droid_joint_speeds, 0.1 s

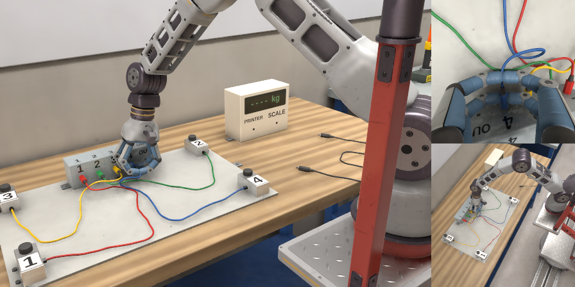R joints -25 43 93 19 40 -76, 818 313 907, -1 23 -97, 6 97 23, 0, tips 18 -6 130, 18 5 130, -18 11 129, -18 -11 129. Torso joints 434. Camera -97 641 1398, 77 -49 -40, -55 -84 -3

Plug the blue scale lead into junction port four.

[0.02, 0.04, -0.09, -0.02, 0.06, 0.01, 1.00, 0.000, 0.000, 0.000, 0.000, 0.000, 0.000, 0.000, 0.000, 0.000, 0.000, 0.000, 0.000, 0.000]
